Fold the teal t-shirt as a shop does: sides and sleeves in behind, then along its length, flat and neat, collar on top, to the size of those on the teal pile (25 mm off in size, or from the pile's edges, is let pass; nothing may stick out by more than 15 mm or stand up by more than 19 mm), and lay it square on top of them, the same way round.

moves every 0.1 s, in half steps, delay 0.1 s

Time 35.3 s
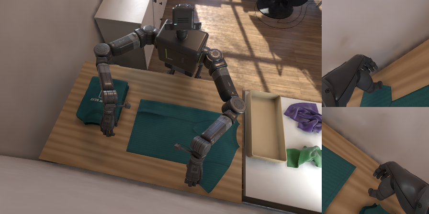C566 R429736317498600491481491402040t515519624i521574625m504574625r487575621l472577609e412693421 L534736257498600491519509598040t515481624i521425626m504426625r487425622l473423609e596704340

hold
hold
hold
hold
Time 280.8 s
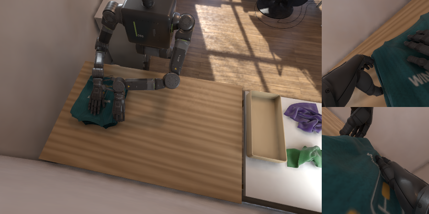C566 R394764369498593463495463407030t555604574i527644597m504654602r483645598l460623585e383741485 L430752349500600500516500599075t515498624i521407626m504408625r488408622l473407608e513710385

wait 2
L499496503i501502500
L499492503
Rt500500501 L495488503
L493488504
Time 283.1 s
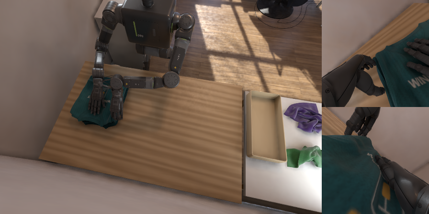C566 R394764369498593463495463407030t556604574i527644597m504654602r483645598l460623585e383740485 L429744349500600500517500599075t515498624i521409625m504408625r488408622l473407608e512705383

L523472497
Rt499501500 L514480497
Rt498501500 L506490499
Rt499500500
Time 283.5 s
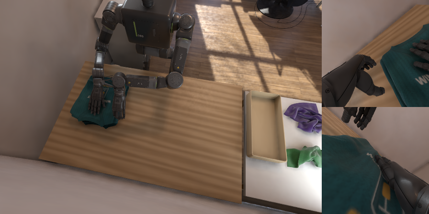C566 R394764369498593463495463407030t556604574i527644597m504654602r483645598l460623585e383741485 L433739349500600500517500599075t515498624i521409625m504408625r488408622l473407608e516702380

Rt501499500
Rt501500500
hold
hold
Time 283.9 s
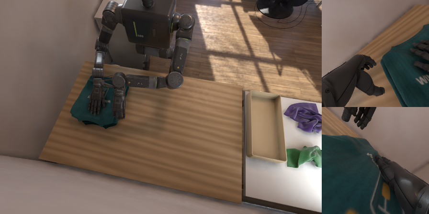C566 R394764369498593463495463407030t556604574i527644597m504654602r483645598l460623585e383741485 L433738349500600500517500599075t515498624i521409625m504408625r488408622l473407608e516702380

Rt499500500
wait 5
Rt501500500
hold
hold
hold
hold
Rt499500500
hold
hold
hold
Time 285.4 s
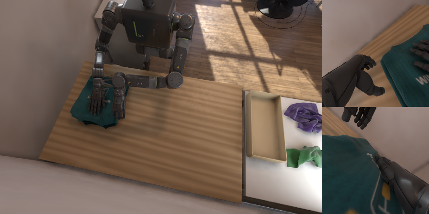C566 R394764369498593463495463407030t556604574i527644597m504654602r483645598l460623585e383741485 L433738349500600500517500599075t515498624i521409625m504408625r488408622l473407608e516702380

Rt501500500
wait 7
Rt499500501
hold
hold
Rt501500500
hold
Rt501500500
hold
hold
hold
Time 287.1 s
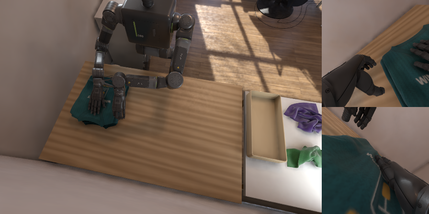C566 R394764369498593463495463407030t556604575i527644597m504654602r483645598l460623585e383741485 L433738349500600500517500599075t515498624i521409625m504408625r488408622l473407608e516702380

Rt499500499
hold
hold
hold
Rt499501500
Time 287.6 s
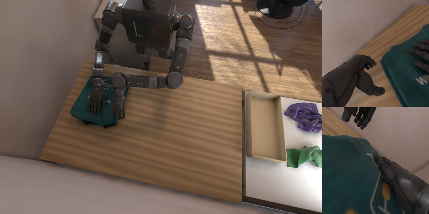C566 R394764369498593463495463407030t555604574i527644597m504654602r483645598l460623585e383741485 L433738349500600500517500599075t515498624i521409625m504408625r488408622l473407608e516702380

hold
hold
R501500502t501500501
R501502502
R503504501
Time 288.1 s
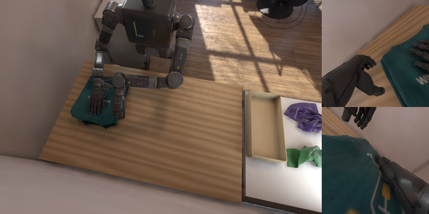C566 R394764369498593463495463407029t555604574i527644597m504654602r483645598l460623585e383741485 L433738349500600500517500599075t515498624i521409625m504408625r488408622l473407608e516702380

Rt501499500
Rt501500500
hold
Rl499500500
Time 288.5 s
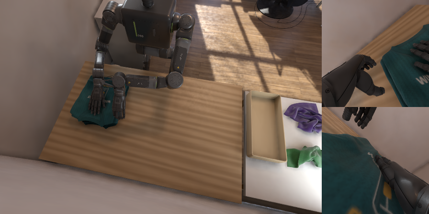C566 R394764369498593463495463407030t556604574i527644597m504654602r483645598l460623585e384741486 L433738349500600500517500599075t515498624i521409625m504408625r488408622l473407608e516702380

Ri500499500
hold
hold
hold
Rt499500500
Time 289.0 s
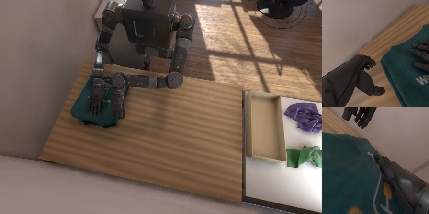C566 R394764369498593463495463407030t556604574i527643596m504654602r483645598l460623585e384741486 L433738349500600500517500599075t515498624i521409625m504408625r488408622l473407608e516702380

Rl501500501
hold
Rt501500500i500500501
Rl500500499
hold
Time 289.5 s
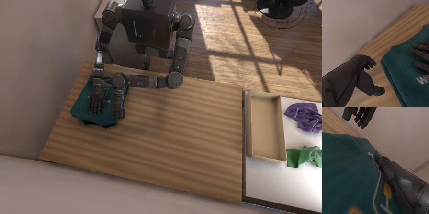C566 R394764369498593463495463407030t555604574i527644596m504654602r483645598l460623585e384741486 L433738349500600500517500599075t515498624i521409625m504408625r488408622l473407608e516702380

hold
Rt501499500l500501499
Rl500501499
Rt500499501l500501498
Rl500501497
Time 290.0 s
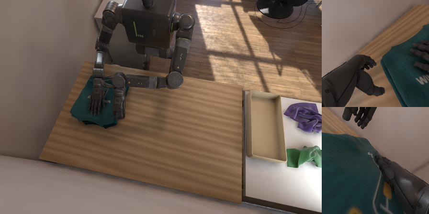C566 R394764369498593463495463407030t556604574i527644597m504654602r483645598l460623585e384741486 L433738349500600500517500599075t515498624i521409625m504408625r488408622l473407608e516702380

hold
Rl500501497
Rl499501497
Rt500501500l499502496
Rt500501499l499503494
Ri500499500l499503493
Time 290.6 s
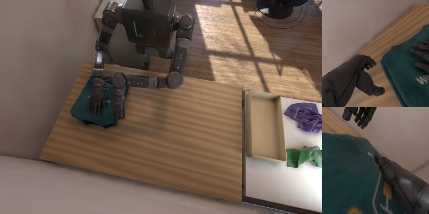C566 R394764369498593463495463407030t556604575i527644597m504654602r483645598l460623585e384741486 L433738349500600500517500599075t515498624i521409625m504408625r488408622l473407608e516702380

R500502500t501500500l499504492e507504501
R500504500t501500500l500502495
Rl500499502
R503502501t499500500l501497505
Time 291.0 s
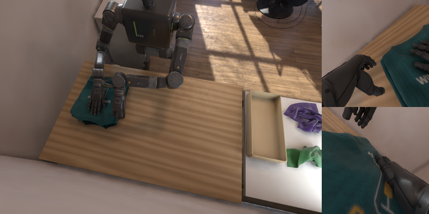C566 R394765369498593463495463407030t556604574i527644596m504654601r483645597l459627578e385741486 L433738349500600500517500599075t515498624i521409625m504408625r488408622l473407608e516702380

Rt501499500m501499501l501497505
Rt500500501l501498504
Ri500499502l501498503
Rt500500501l500498503
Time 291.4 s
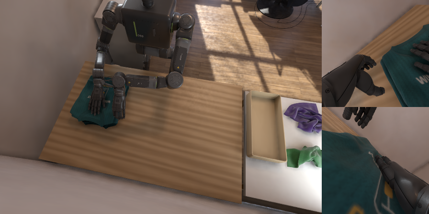C566 R394765369498593463495462407030t556604574i527644596m504654601r483645597l460624583e385741486 L433738349500600500517500599075t515498624i521409625m504408625r488408622l473407608e516702380

hold
Rm501499501l500499502
Rt501499500
Rm500499501l501498502
Rt501500500
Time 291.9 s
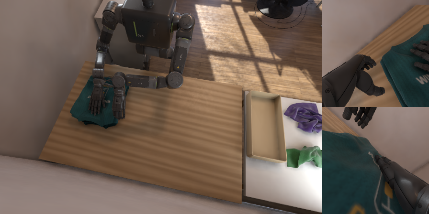C566 R394765369498593462495462408030t556604575i527644597m505654602r483645597l460623585e385742486 L433738349500600500517500599075t515498624i521409625m504408625r488408622l473407608e516702380

Rm500499501
Rt499500500
R504502500t499500500l501499501
R507502501i499499502e512506498
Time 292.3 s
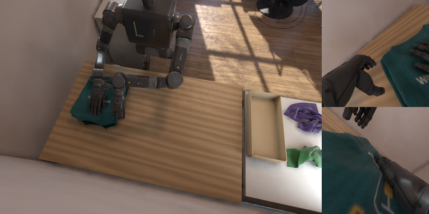C566 R394765369498593462495462408030t556604574i527644597m504653602r483645597l460622585e385742486 L433738349500600500517500599075t515498624i521409625m504408625r488408622l473407608e516702380

R507502501e520510499
R509502500e520510499
R511502499l500500501e519510497
R509502500i501499501e519510497
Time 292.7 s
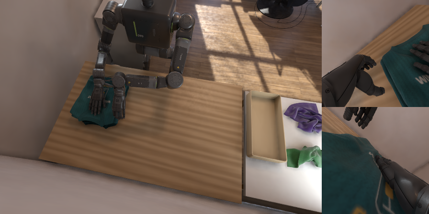C566 R395765369498593462494462408030t555604574i526644597m504653602r483645597l460622586e388743486 L433738349500600500517500599075t515498624i521409625m504408625r488408622l473407608e516702380

R509502500l500499500e517510498
R509502500i502499500l500500499e512506498
Ri502499500l500501498
Ri503499500l500501498
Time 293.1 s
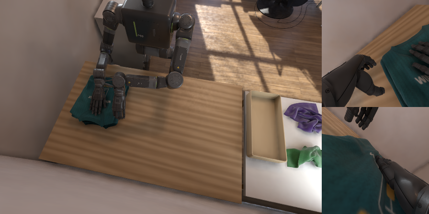C566 R396765368498592462494462408029t555604574i525643598m504653602r483645597l460622586e392745485 L433738349500600500517500599075t515498624i521409625m504408625r488408622l473407608e516702380

Ri503498500l500501497
Ri503499499m500501500
Ri503500496l500502496
Rt499500500i502501497l500500499
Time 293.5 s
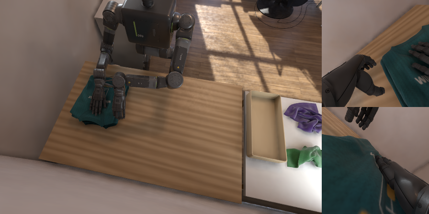C566 R396765368498593462494462408030t555604574i527643596m504654601r483645597l460623584e392745485 L433738349500600500517500599075t515498624i521409625m504408625r488408622l473407608e516702380

Ri501499500m500499500l500498501
Rt498500500i501500500m500499501l500498503
Rt497501500i500499502l500498503
Rt496501501i500499502m501499501r500499500l500499503
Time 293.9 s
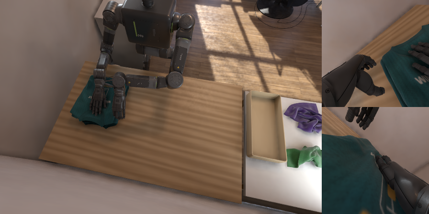C566 R396765368498593462494462408030t553604574i528643594m504654601r482645597l460622584e392745485 L433738349500600500517500599075t515498624i521409625m504408625r488408622l473407608e516702380

Rm501498501l500500502
Ri499498504m501498501
Rt500501500i499498504
Rt501500500l501500500
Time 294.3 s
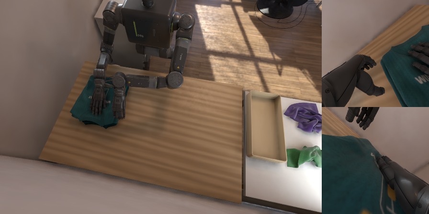C566 R396765368498593462494462408028t550605575i528643596m504653601r482645597l460623585e392745485 L433738349500600500517500599075t515498624i521409625m504408625r488408622l473407608e516702380

Ri500499501m501499502
Rl500500499
Rt502499499
R503496501i499499501m500499501 L503498501500502500500t500495500i500505500m500505500r500504500l500505501
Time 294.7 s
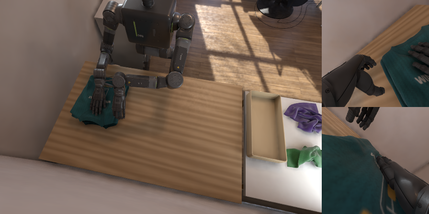C566 R396765368498593462495462408028t551605575i527643597m505653602r482645597l460623585e392745485 L433738349500600500517500599075t515498624i521409625m504408625r488408622l473407608e516702380

R503486501e486494494 L502496499500508500500t500489500i500511500m500511500r500509500l500511501
R500474500t499500500l500500501e471488493 L501496497498514501500t500488500i500512500m500512500r500511500l500513501
R500468500t502500501i500500501m500501500e462482493 L499494498498518501500t500489500i500512500m500512500r500511500
R498466501t503500501i500501500e458478493 L500494500498520501500t500490500i500512500m500512500r500512500l499509499
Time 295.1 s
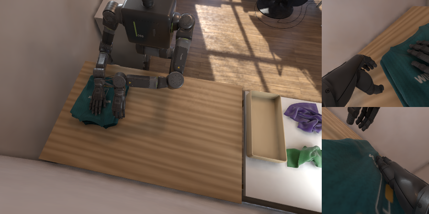C566 R396762368498593463495463407028t552605574i526642597m505652603r482644597l460623585e387743484 L433738348500600499524501597053t515488624i521420625m504419625r488418622l473420610e518702380

R496464500e453474493 L499494498498522501500t500490500i500505500m500507500r500511500l500504500
R495470503t502499500l500501499e457474496 L498496496498524501500i500505500m500505500r500506499l500504500
R493476504i500500499e465478498 L498494496499526503500t500497500m500503500r500503499l500503500
R489482506500502500500l500501498e473482501 L499494498499526503500m500501500
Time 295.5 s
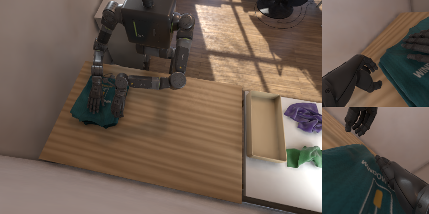C566 R395756369498593463494463407029t555604574i527644597m505654602r482644597l460623585e380739483 L432737348499600498538502593035t515478625i521428625m504428625r488429622l473426609e521701379

R482484509i500500499e479484507 L499494498498528501500t501492498i500505499m500503499
R475484513503502501500 L498496496498530501500t500499500i500501500m500501500
R470486516503502501500l500501499 L496496497498530501500
R465488519500504500500 L496496497499532503500
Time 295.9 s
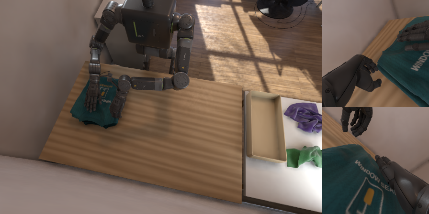C566 R391753370497593464493464407030t556604574i527643596m505653602r482644597l460622586e375735484 L431737347498600498556503583026t515473624i521433625m505431625r488430621l472428609e524700378

R457488521500504500500 L495496496497532504500i500499500
R451488523l499501498 L497496495497532504500
R449488523503502501500e472468528 L495498496499534503500
R449492523503504501500 L495498496499534503500
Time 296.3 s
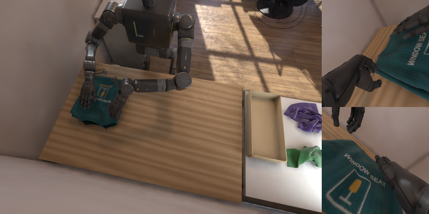C566 R381751375497593464491464407030t556604574i527643596m505653602r482644597l460623585e369729490 L430736346496600497574505567030t515476624i521431625m504431625r488430621l472428609e527700377

R448492521502504499500l500501499 L495500496499534503500
R449494520502504499500e461450525 L495500496499534503500
R454496515503504501500l500502498e462448518 L493500495499534503500
R457498514l500501498e472458515 L493500495497534504500
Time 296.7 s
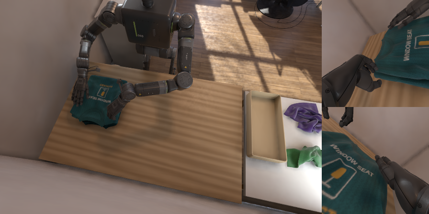C566 R370750379496594466489466407030t556604574i527643596m505653602r482644597l460623586e363721495 L428737345494600498589506546030t515476624i521431625m504431625r488430621l472428609e528699377

R459498513502504499500 L493502495497532504500
R459498513 L495504496499530503500
R461496512501504502500l500501499 L494504497499530503500
R463498511501504502500 L492504498499530503500
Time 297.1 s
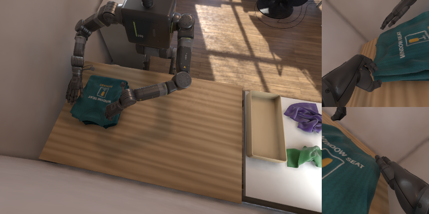C566 R360750382496594468486467407030t556604574i527643596m505653602r482644597l460622587e358713498 L426738343491600499597509523030t515476624i521431625m504431625r488430621l472428609e526698377

R464498510502504499500l500502498e479458507 L494504497499528503500
R466496509l500502498e475450504 L494504497499526503500
R471496509503502501500e482462505 L494504497499524503500
R471498509 L494504497499524503500
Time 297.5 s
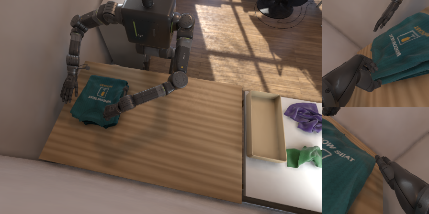C566 R351750384495595469484468407030t556604574i527643596m505653602r482644597l460624584e353704500 L424739343489599501599511500030t515476624i521431625m504431625r488430621l472428609e519699378

R472496508500504500500 L496504497500522500500
R477498508l500499500 L496502497500518500500
R479498507e489474501 L496502497499516503500
R484496504501502502500l500499501e487472498 L497502499499512503500
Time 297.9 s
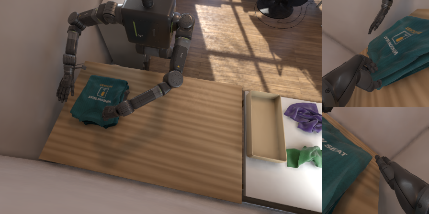C566 R346750385494595469482469407030t556604574i527643596m505653602r482644597l460624584e352701501 L422740342489599502598511486030t515476624i521431625m504431625r488430621l472428609e514698379

Re494484501 L500500500500506500500
R501496502
hold
hold
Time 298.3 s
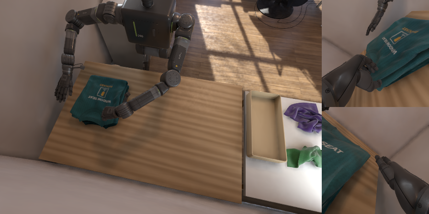C566 R343750386493595470481469407030t556604574i527643596m505653602r482644597l460623585e350697500 L422741341488599503597512481030t515476624i521431625m504431625r488430621l472428609e511697379

hold
hold
L502496504
hold
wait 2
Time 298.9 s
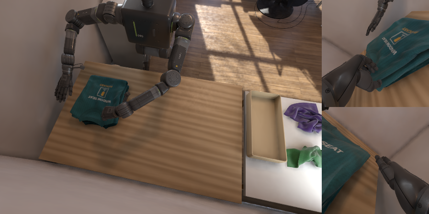C566 R343750386493595470481469407030t556604574i527643596m505653602r482644597l460623585e350697500 L422741342488599503597512481030t515476624i521431625m504431625r488430621l472428609e512697379

L503504501
L503510501
L501514502
L501516502
L501518502
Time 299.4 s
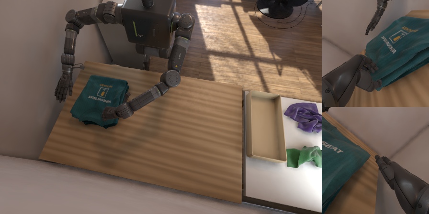C566 R343750386493595470481469407030t556604574i527643596m505653602r482644597l460623585e350697500 L422743342488599503597512481030t515476624i521431625m504431625r488430621l472428609e511698380

L503518501
L503516501
L503512501
hold
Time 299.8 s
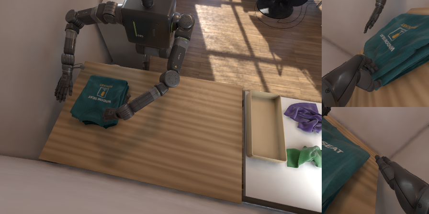C566 R343750386493595470481469407030t556604574i527643596m505653602r482644597l460623585e350697500 L422747342488599503597512481030t515476624i521431625m504431625r488430621l472428609e510700381

L503500501
Lm499500500
hold
Lm499499500
hold
hold
hold
hold
Lm501500500
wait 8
Li500499500
Lm499500501
hold
hold
hold
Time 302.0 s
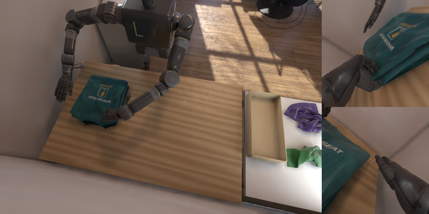C566 R343750386493595470481469407030t556604574i527643596m505653602r482644597l460623585e350697500 L422748342488599503597512481030t515476624i521431625m504431625r488430621l472428609e510700381

hold
hold
Li500501500m500500499
hold
hold
Lm501499500
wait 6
Li500500501
Lm499500501
hold
Li500499500
Li500499499
hold
Lt500497500i500505500m500504500r500502500l500503500
L501498502t500495500m500506500r500504500l500505500
L499498503t500495500i500505500m500506500l500505500
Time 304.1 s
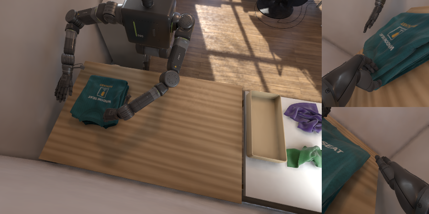C566 R343750386493595470481469407030t556604574i527643596m505653602r482644597l460623585e350697500 L422748342488599503597512481029t515475624i521431625m504431626r488430621l472429609e510700381

L497500504t500495500i500507500m500506500r500504500l500505500
L496500502t500495500i500507500m500507500r500504500l500505500
L496500502t500495500i500507500m500507500r500504500l500505500e495492498
Lt500495500i500508499m500507499r500504500l500505500e498488496
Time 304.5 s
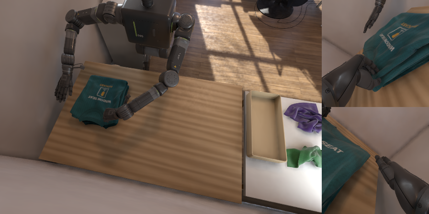C566 R343750386493595470481469407030t556604574i527643596m505653602r482644597l460623585e350697500 L421748342488599503597512481016t515470625i521438626m504438626r488435621l472436609e509700381

L499500503t500495500i500508499m500507499r500504500l500505500
L498498501t500494499i500507499m500507499r500504500l500505500
L496498502t500494499i500507499m501506499r500504500l501505500e495492498
Lt500493499i500507499m501507499r500504500l501505500e496490497
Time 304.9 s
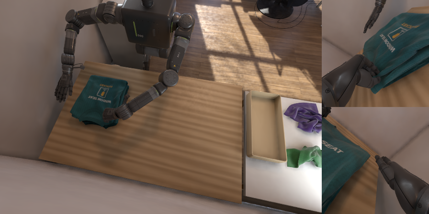C566 R343750386493595470481469407030t556604574i527643596m505653602r482644597l460623585e350697500 L419748342488599503597512481004t515465625i521446626m503446626r488441621l472443609e508697380

L501500502t500498499i500507498m500507499r500504500l500505500
Lt501491497i499505498m500503498r500506500l500506500
Lt502476491i498513495m501507496r500509500
Lt504463484i497518492m501510494
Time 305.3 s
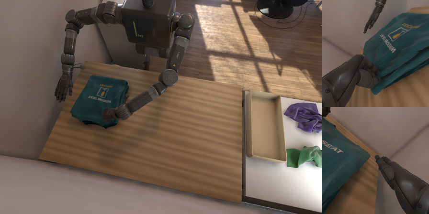C566 R343750386493595470481469407030t556604574i527643596m505653602r482644597l460623585e350697500 L419748342488599503597512481003t515467625i522449626m503449626r488446621l472448609e508697380

Lt505461481i497522490m501512494
hold
Lt505461480i496522489m502512494
hold
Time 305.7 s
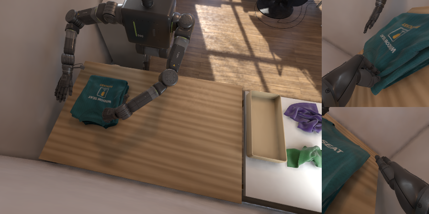C566 R343750386493595470481469407030t556604574i527643596m505653602r482644597l460623585e350697500 L419748342488599503597512481000t515464625i522449626m504449626r488453622l473451609e508697380

hold
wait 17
L503498501
L504494503
L505490502
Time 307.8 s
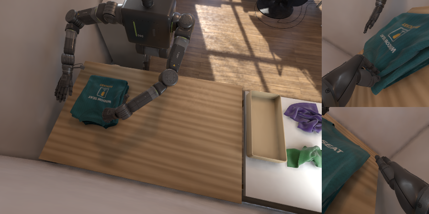C566 R343750386493595470481469407030t556604574i527643596m505653602r482644597l460623585e350697500 L419747342488599503597512481000t516463625i522448626m505448626r488453621l473451609e508697380

L505486502
L504484500
L504484500
L504486500
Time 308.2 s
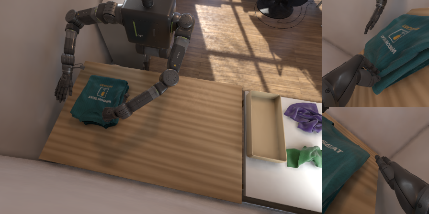C566 R343750386493595470481469407030t556604574i527643596m505653602r482644597l460623585e350697500 L420745342489599503597512481000t516463625i522448626m505448626r488453621l473451609e509696380

L505488502
hold
hold
hold
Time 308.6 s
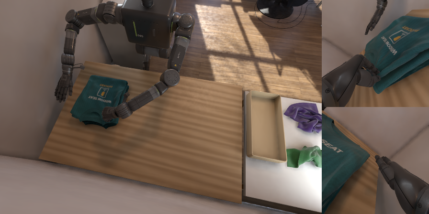C566 R343750386493595470481469407030t556604574i527643596m505653602r482644597l460623585e350697500 L420744342488599503597512481000t516463625i522448626m505448626r488453621l473451609e510695379

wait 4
L503496501
L505496502
L509494500
L509496500
L510494502
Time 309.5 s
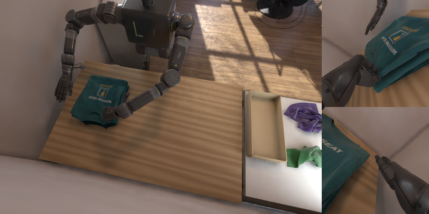C566 R343750386493595470481469407030t556604574i527643596m505653602r482644597l460623585e350697500 L421743342488599503597512481000t516463625i522448626m505448626r488453622l473451609e511695379

L510494502
L512494501
L512494501
L512494501
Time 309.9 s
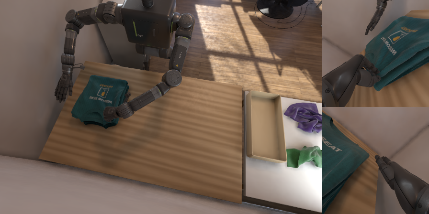C566 R343750386493595470481469407030t556604574i527643596m505653602r482644597l460623585e350697500 L423742342488599503597512481000t516463625i522448626m505448626r488453622l473451609e513696378

L512494501
L511496499
L509496500
L507496501
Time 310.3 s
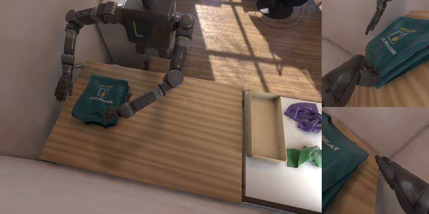C566 R343750386493595470481469407030t556604574i527643596m505653602r482644597l460623585e350697500 L424742342488599503597512481000t516463625i522448626m505448626r488453622l473451609e515696378

L507496501
L505496502
hold
hold
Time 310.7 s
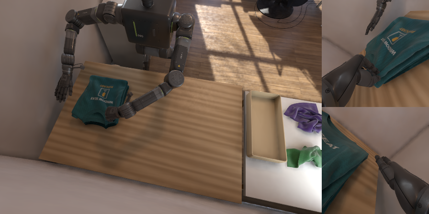C566 R343750386493595470481469407030t556604574i527643596m505653602r482644597l460623585e350697500 L425742342488599503597512481000t516463625i522448626m505448626r488453622l473451609e516696378

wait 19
Rm500501499
Rt505497502i500498504m500499501
Rt520476515i498488513m500491508r501497504l500499501
Rt519447534i496479519m499475518r502490510l502496505
Rt492420545i495472521m499466519r504476519l506490511
Rt448409535i496474515m499468513r504469519l509487513
